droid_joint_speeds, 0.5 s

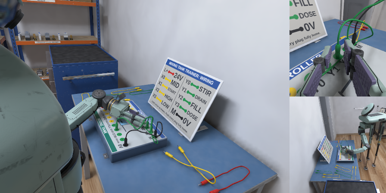R joints -83 66 70 76 42 87 76, 719 216 86, 33 -92 -21, -94 -34 2, 25. Torso joints 582. Base. Camera 168 -282 560, 68 60 -43, 68 -73 6

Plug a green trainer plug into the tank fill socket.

[-0.02, 0.48, -0.02, 0.18, 0.45, 0.04, 0.16, 0.79, 0.000, 0.000, 0.000, 0.000]
